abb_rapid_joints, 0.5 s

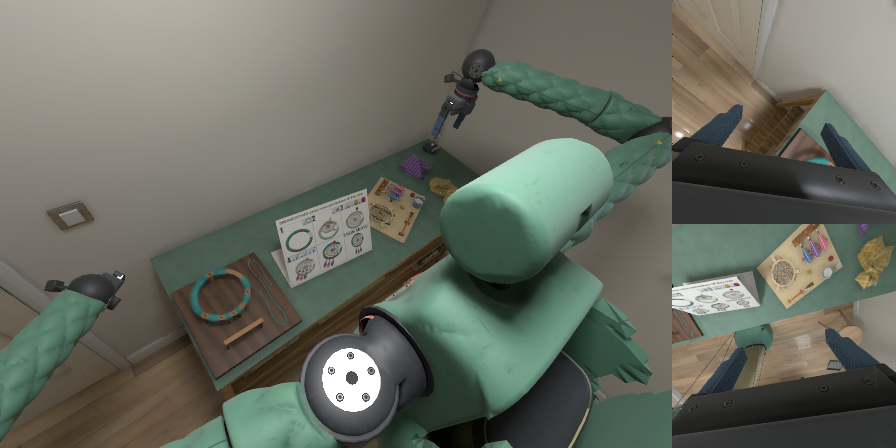R joints 29 107 -19 124 -71 90 -152, 496 -563 602, 0 1 -100, -1 -100 -1, 110. L joints 86 83 -110 118 51 -50 85, 668 539 259, 49 7 -87, 50 -84 21, 110. Torso joints 920. Base. Camera 62 371 1130, 43 -49 -76, -61 -78 16
T_ROB_R: MoveAbsJ [28.9,107.3,-18.9,124.3,-71.0,90.2,-152.3], vmax, fine, tool0;
T_ROB_R: g_MoveTo 110.0;
T_ROB_L: MoveAbsJ [85.8,83.0,-110.0,117.6,50.7,-50.3,84.8], vmax, fine, tool0;
T_ROB_L: g_MoveTo 110.0;
Set_torso [919.8];
Set_base [0.0,0.0,0.0];

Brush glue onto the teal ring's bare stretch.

T_ROB_R: MoveAbsJ [29.8,107.3,-21.2,124.4,-69.1,87.1,-146.2], vmax, fine, tool0;
Set_base [0.0,-0.1,0.0];
